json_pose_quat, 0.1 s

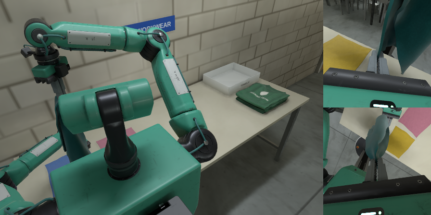R 419 61 663, -1 2 -100, 70 -72 -2, 5. L 499 38 230, -86 -35 -37, -38 93 0, 3. Base. Camera -287 86 1025, 70 -42 -58, -54 -84 -5
{"right": {"position": [0.419, 0.061, 0.663], "rotation": [0.010, -0.926, -0.377, 0.001], "gripper": 0.005}, "left": {"position": [0.499, 0.038, 0.230], "rotation": [0.553, 0.159, -0.811, 0.106], "gripper": 0.003}, "base": [0.000, 0.000, 0.000]}

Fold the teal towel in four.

{"right": {"position": [0.420, 0.060, 0.663], "gripper": 0.002}, "left": {"position": [0.499, 0.039, 0.231], "gripper": 0.001}}
